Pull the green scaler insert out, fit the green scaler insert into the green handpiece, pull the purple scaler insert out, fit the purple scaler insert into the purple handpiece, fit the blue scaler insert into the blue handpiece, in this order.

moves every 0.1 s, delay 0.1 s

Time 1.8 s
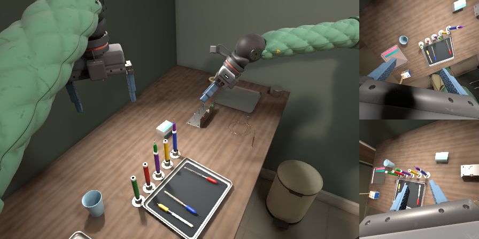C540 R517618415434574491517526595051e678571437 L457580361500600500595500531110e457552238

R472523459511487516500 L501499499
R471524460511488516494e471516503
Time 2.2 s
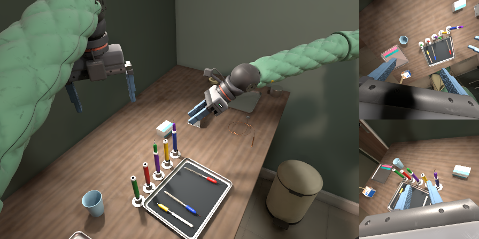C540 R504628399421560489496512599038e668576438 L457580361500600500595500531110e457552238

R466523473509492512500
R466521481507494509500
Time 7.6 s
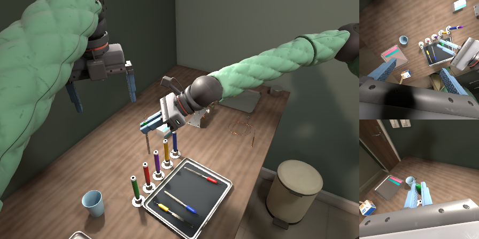C540 R468616377414550488486500599011e631571426 L457580361500600500595500531110e457552238

R481499463
R485502470500500500500
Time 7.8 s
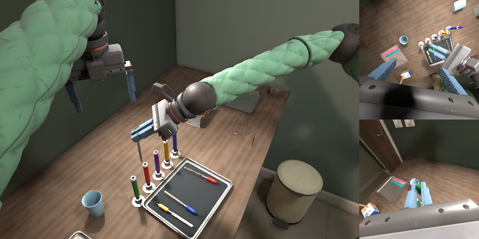C540 R463616368415551488486500599011e625571423 L457580361500600500595500531110e457551238

R491507480
R496510490
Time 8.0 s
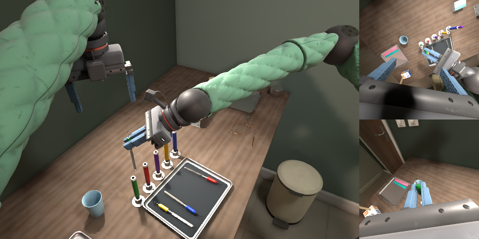C540 R460617363415551488486500599011e621572421 L457580361500600500595500531110e457551238

R500508496
hold
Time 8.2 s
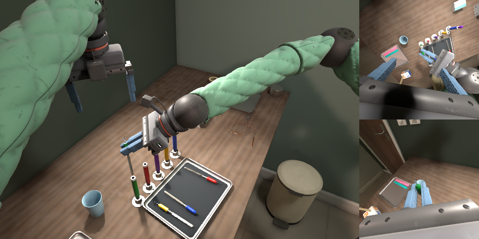C540 R459620361415551488486500599011e619574421 L457580361500600500595500531110e457551238

hold
hold
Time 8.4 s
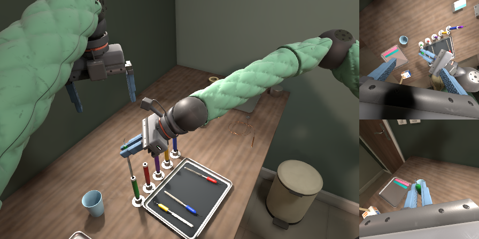C540 R459620361415551488486500599011e619574421 L457580361500600500595500531110e457551238

hold
hold
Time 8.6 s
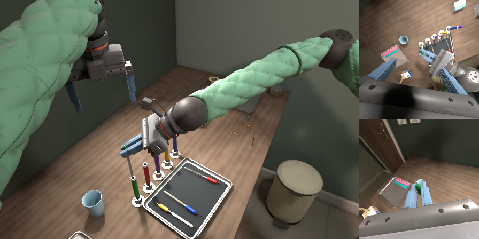C540 R459620361415551488486500599011e619574421 L457580361500600500595500531110e457551238

hold
hold
R503500500
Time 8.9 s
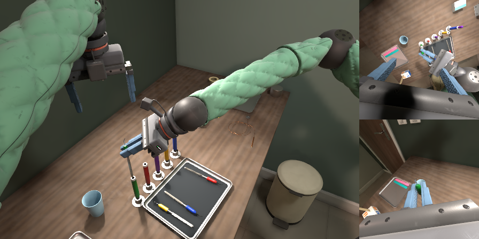C540 R459620361415551488486500599011e619574421 L457580361500600500595500531110e457551238

R503501501
R502502501
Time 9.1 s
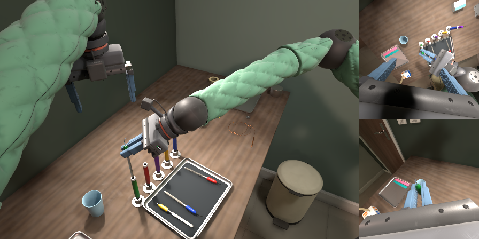C540 R459621362415551488486500599011e620574421 L457580361500600500595500531110e457551238

hold
R502502498
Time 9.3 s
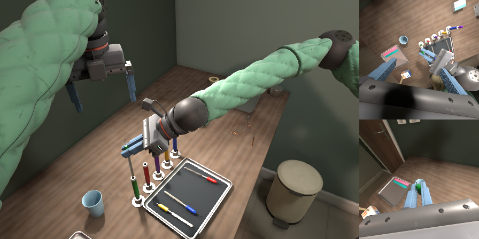C540 R459621362415551488486500599011e620575421 L457580361500600500595500531110e457551238

R502502498
R502503499
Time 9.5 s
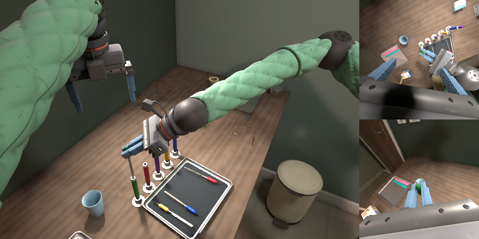C540 R459622362415551488486500599011e620575422 L457580361500600500595500531110e457551238

R501503499
hold
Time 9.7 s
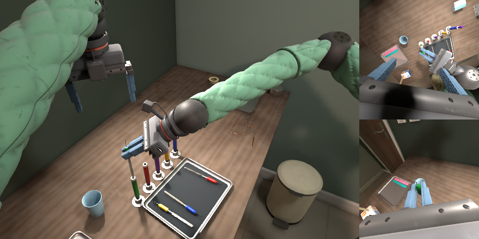C540 R459623362414550488486500599011e619576422 L457580361500600500595500531110e457551238

hold
R502498499
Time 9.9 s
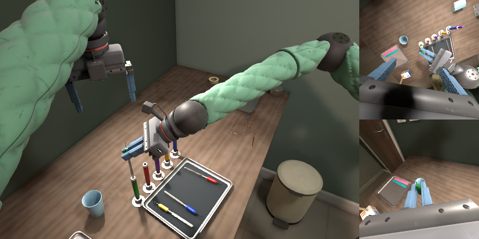C540 R459623362415551488486500599011e619576422 L457580361500600500595500531110e457551238

hold
R502501499
R502510499
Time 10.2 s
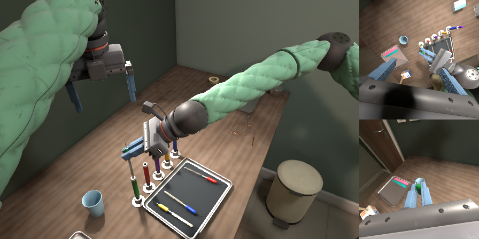C540 R459623362415551488486500599011e619576422 L457580361500600500595500531110e457551238

R501522499
R501531500
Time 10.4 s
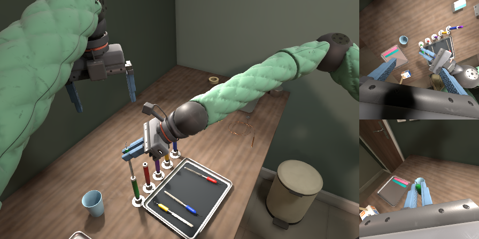C540 R459626361414550488486500599011e619580423 L457580361500600500595500531110e457551238

R502535500
R502532499
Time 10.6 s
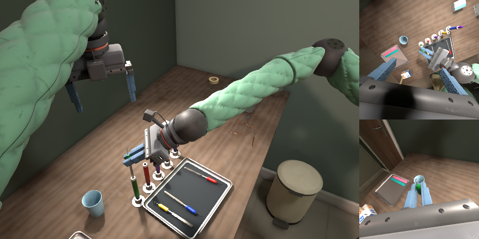C540 R459634362415551488486500599011e618586424 L457580361500600500595500531110e457551238

R502528499
R502520499
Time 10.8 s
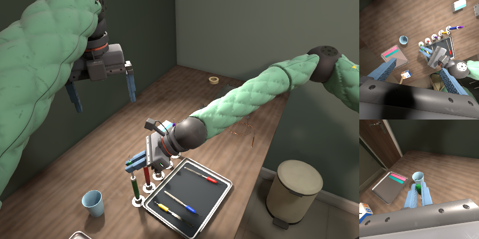C540 R459641362414550488486500599011e617592425 L457580361500600500595500531110e457551238

R502513499
R502510499
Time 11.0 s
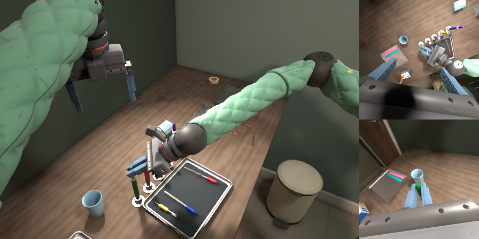C540 R459645361414550488486500599011e617595426 L457580361500600500595500531110e457551238

R502509500500500499500
R502508500
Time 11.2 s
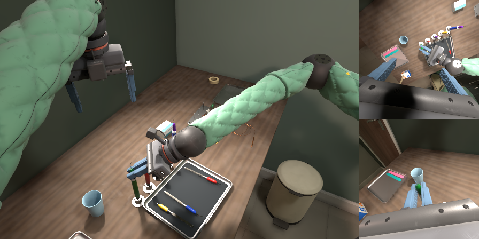C540 R459646361414550488486500599011e617596426 L457580361500600500595500531110e457551238

hold
R502500500
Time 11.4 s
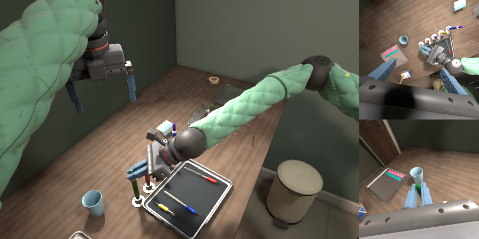C540 R459647361414550488486500599011e617597426 L457580361500600500595500531110e457551238

R502498500
hold
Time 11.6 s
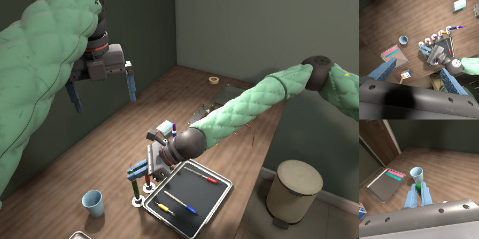C540 R459647361414550488486500599011e617597426 L457580361500600500595500531110e457551238

hold
hold
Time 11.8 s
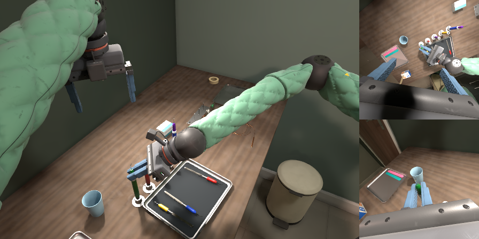C540 R459647362414550488486500599011e617596426 L457580361500600500595500531110e457551238

R502498499501500499527
hold
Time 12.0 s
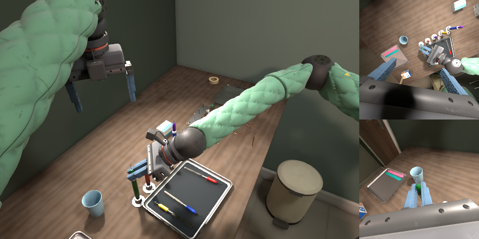C540 R459647362415551488486500599016e616596426 L457580361500600500595500531110e457551238

R502498499500500500500
hold
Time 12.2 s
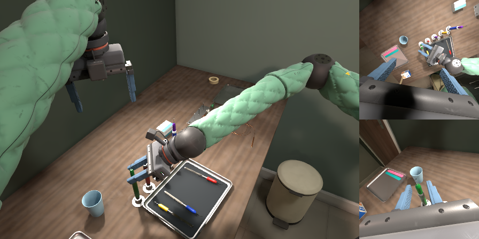C540 R459647362415551488486500599038e617595426 L457580361500600500595500531110e457551238

hold
hold
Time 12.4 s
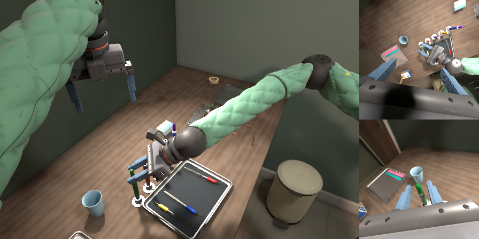C540 R459647362415551488486500599038e617596426 L457580361500600500595500531110e457551238

hold
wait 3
R510493500
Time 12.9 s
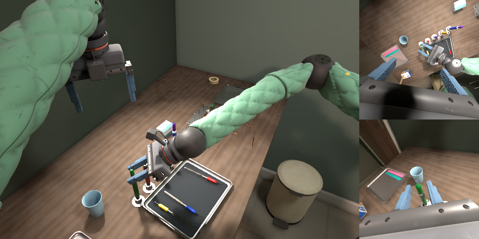C540 R459647361415551488486500599038e617596426 L457580361500600500595500531110e457551238

R521487503
R531483510
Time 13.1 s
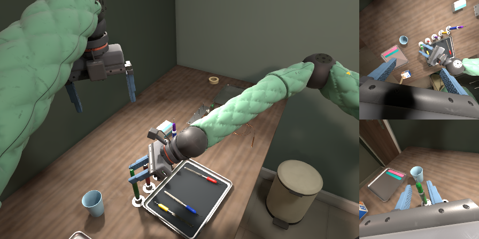C540 R463644362415551488486500599038e620594428 L457580361500600500595500531110e457551238

R535484517
R536487529
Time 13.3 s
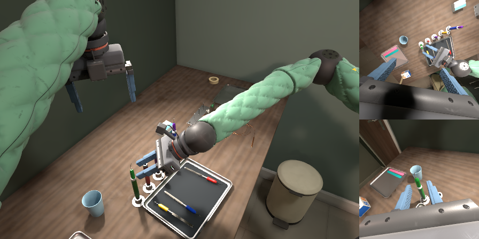C540 R470641366415551488486500599038e627591431 L457580361500600500595500531110e457551238

R534492536
R532494540e538482510
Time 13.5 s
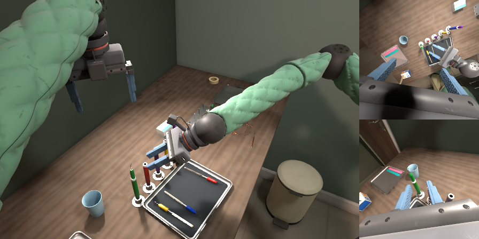C540 R477640374415551488486500599038e636589434 L457580361500600500595500531110e457551238

R532494540e536480507
R533493541e538479506
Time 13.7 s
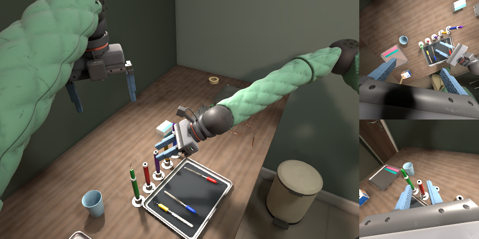C540 R483639382415551488486500599038e645585436 L457580361500600500595500531110e457552238

R533494540e536478503
R533493541e535474500
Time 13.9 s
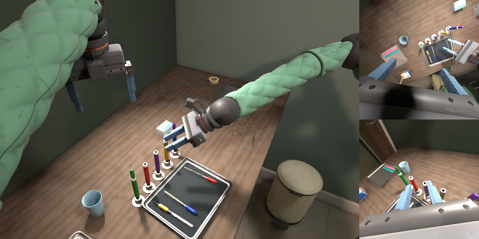C540 R490638391415551488486500599038e654581437 L457580361500600500595500531110e457552238

R533494540e532471497
R533494540e529466493
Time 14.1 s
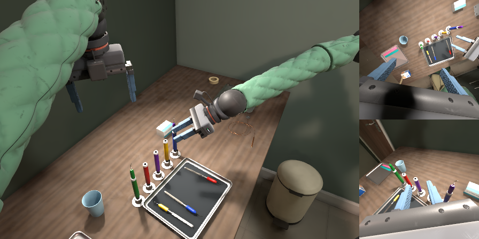C540 R497636400415550488486500599038e662575437 L457580361500600500595500531110e457552238

R529496539500500501500e526476495
R517502536e516501502
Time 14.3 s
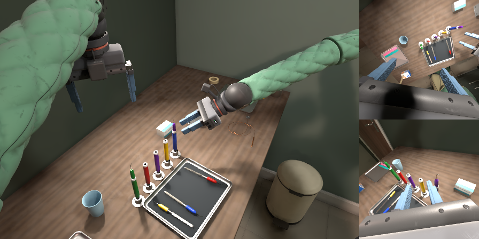C540 R503635408414550488486500599038e669570436 L457580361500600500595500531110e457552238

R503510529e501520507
R491513516
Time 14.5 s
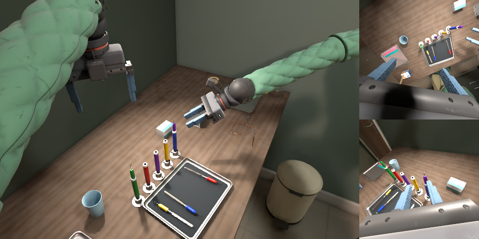C540 R504638415414550488486500599038e671572437 L457580361500600500595500531110e457552238

R487510504
R491505497 L501498498
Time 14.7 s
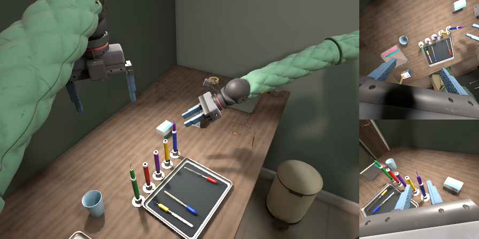C540 R501640417414550488486501599038e668574438 L457580362500600500595500531110e457552238

hold
R502498499
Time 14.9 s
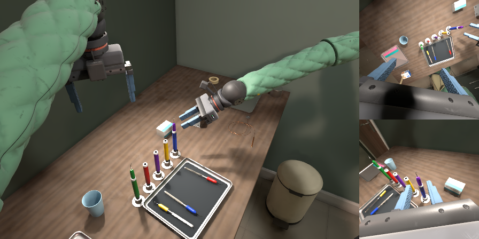C540 R500641416414550488486500599038e667574437 L457580361500600500595500531110e457552238

hold
R502499499 L502498500
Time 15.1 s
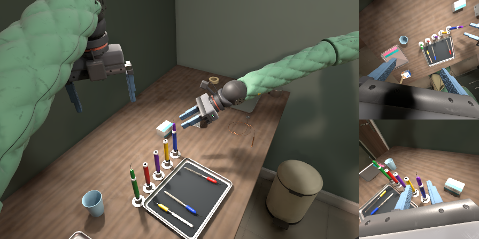C540 R500641417414550488486500599038e667575438 L457580361500600500595500531110e457552238

R500499498501500500495
R494504497
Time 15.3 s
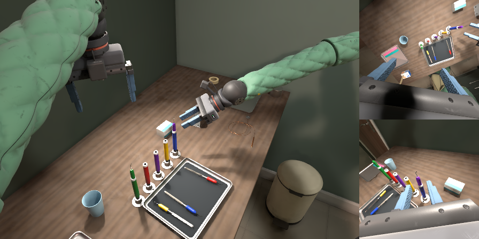C540 R500641417414550488486500599038e667574437 L457580361500600500595500531110e457552238

R488509495500500500490
R484511495
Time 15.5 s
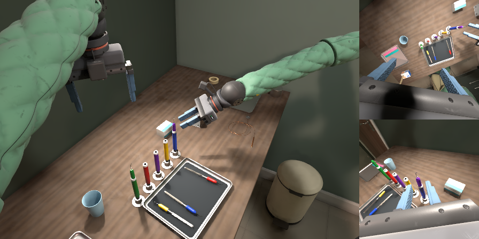C540 R497643416414550488486500599028e664575437 L457580361500600500595500531110e457552238

R483510495500501500496 L501499499
R486508496
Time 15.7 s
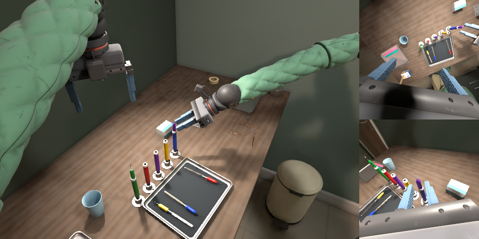C540 R493645416414550488486500599024e660577437 L457580361500600500595500531110e457552238

R491505496
R496502498
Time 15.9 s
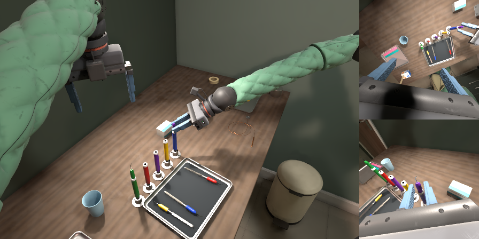C540 R491647415414550488487500599024e657578437 L457580361500600500595500531110e457552238

hold
L502498500
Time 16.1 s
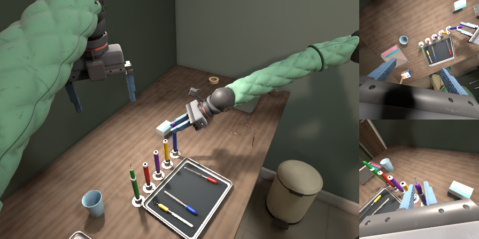C540 R490647415414550488487500599024e657578437 L457580361500600500595500531110e457552238

R502498498500500500476
L502498499
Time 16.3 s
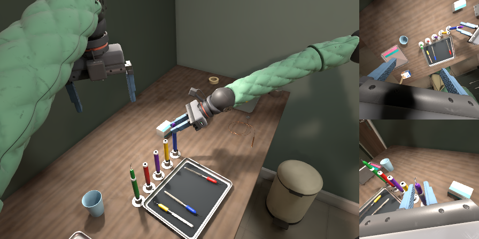C540 R490647415414550488487500599024e657578437 L457580361500600500595500531110e457552238

hold
R501499498
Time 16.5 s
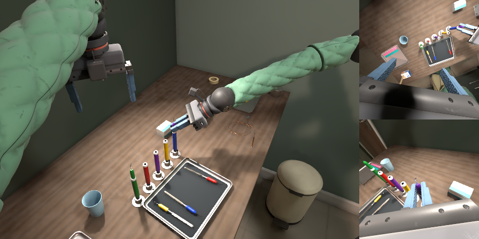C540 R490647415414550488486500599011e657578437 L457580361500600500595500531110e457552238

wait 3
R501495498
R501489498
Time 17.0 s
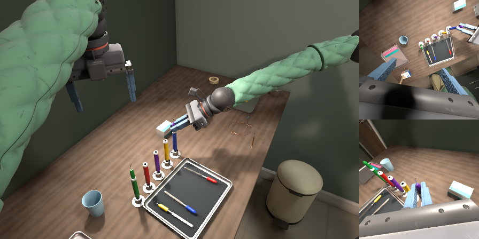C540 R490647415414551488487500599011e657578437 L457580361500600500595500531110e457552238

R502479498501500501500e499494498
R502471498e501495499
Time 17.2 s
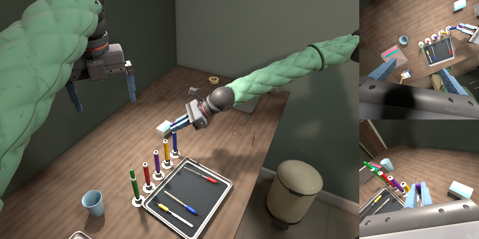C540 R490645415415551488486500599011e657575436 L457580362500600500595500531110e457552238

R502467498e502499500
R501465499e503504502
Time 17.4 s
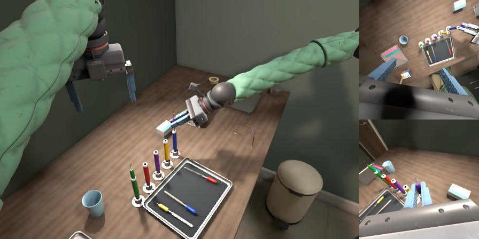C540 R491639415414550488486500599011e659573436 L457580361500600500595500531110e457552238

R501461499e503504502 L501499500
R501462499e503504502
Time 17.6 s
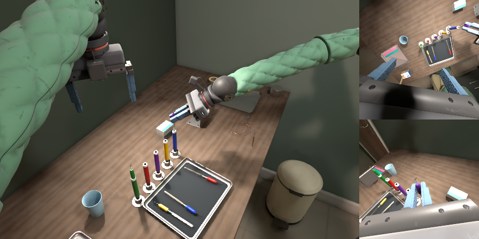C540 R490631415414550489486499599011e660572435 L457580361500600500595500531110e457552238

R502467499e501505502
R502474498e499505502
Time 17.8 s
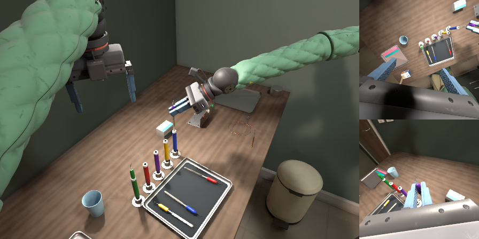C540 R490624415414550489487500599011e662571435 L457580361500600500595500531110e457552238

R501486498e497506502
R501494499e495507502
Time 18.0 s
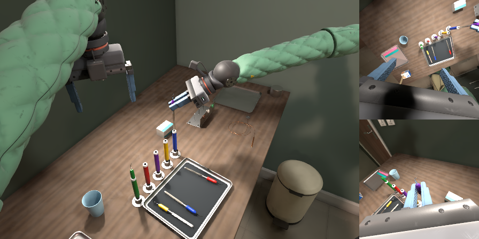C540 R491619415414550489487499599011e662570435 L457580361500600500595500531110e457552238

Re495508502
hold
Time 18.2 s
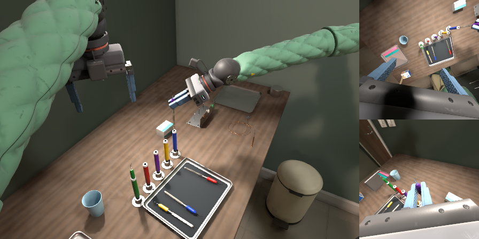C540 R490619415414550489486499599011e662570435 L457580361500600500595500531110e457552238

hold
R498493493500502500500
